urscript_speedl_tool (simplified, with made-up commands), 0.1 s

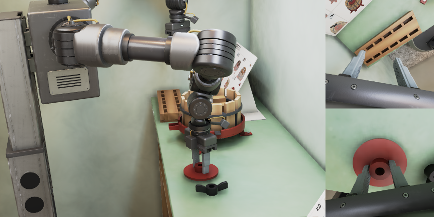R 85 650 1243, 0 100 0, 52 0 -85, 40. L 47 406 1880, 0 100 0, -71 0 -70, 60. Base. Camera 676, -2 34 94, 100 6 0

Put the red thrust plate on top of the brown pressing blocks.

right: speedl(in_tool([0.072, -0.072, -0.209, 0.01, 0.00, 0.22]), a=5)
right: rq_move(186)
left: speedl(in_tool([0.000, 0.000, 0.000, 0.00, 0.00, 0.00]), a=5)
left: rq_move(116)
set_base([0.000, 0.000, 0.00])
